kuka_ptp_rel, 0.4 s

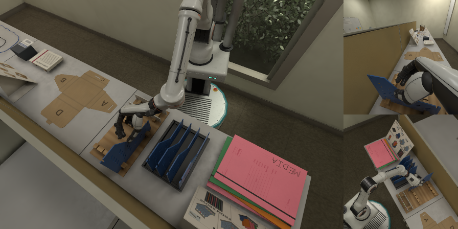R joints 3 23 107 -90 57 156, 713 -216 199, 63 -21 -74, -29 -96 2, 19, tips 21 46 177, 34 86 178, 9 87 178, -14 57 94, -30 56 85. Torso joints 464. Base. Camera 929 84 874, -47 -17 -86, -25 97 -5

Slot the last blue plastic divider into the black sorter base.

PTP_REL {A1 0.57, A2 4.36, A3 -3.17, A4 -1.04, A5 -0.86, A6 1.66}
GRIP(15.4)
SET_thumb({thumb_x 0.0, thumb_y 3.6, thumb_z 0.0})
SET_index({index_x 0.1, index_y -1.2, index_z 0.0})
SET_middle({middle_x 0.0, middle_y -2.7, middle_z 0.0})
